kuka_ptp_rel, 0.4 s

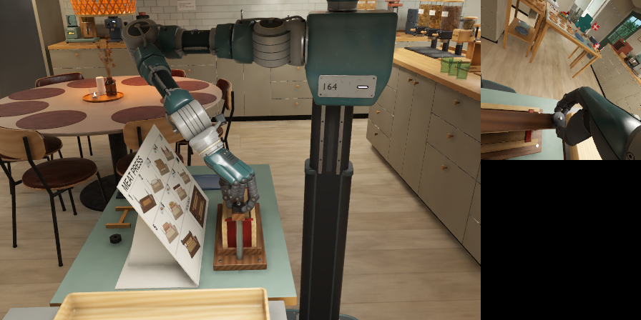R joints 70 95 -103 134 98 -37 -51, 284 -222 164, -1 0 -100, 28 96 0, 20, tips 6 29 123, 25 63 125, 6 66 125, -10 41 57, -21 41 52. Torso joints 808. Base. Camera 1105 -67 622, -91 -16 -38, -17 99 -2

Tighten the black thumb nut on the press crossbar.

PTP_REL {A1 -0.01, A2 0.31, A3 0.28, A4 0.11, A5 0.33, A6 -0.27, A7 -0.25}
GRIP(19.5)
SET_thumb({thumb_x -21.1, thumb_y -27.1, thumb_z 9.5})
SET_index({index_x 3.4, index_y 11.1, index_z 3.2})
SET_middle({middle_x 1.1, middle_y 15.3, middle_z 6.0})
SET_little({little_x -0.5, little_y -0.6, little_z 0.9})
